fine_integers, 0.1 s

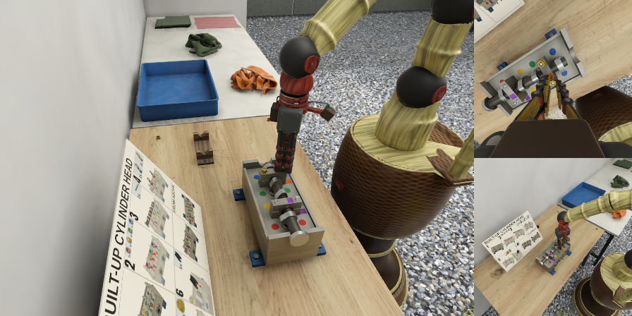R 485 144 161, 0 0 -100, -45 -89 0, 12. Base. Camera 722 709 659, -15 -76 -63, -98 18 1
48497,14358,16063,-30517,7283,-8,1221,0,0,0

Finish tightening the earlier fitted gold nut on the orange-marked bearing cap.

48611,14468,16093,-27864,14457,-16,0,-7,3,4
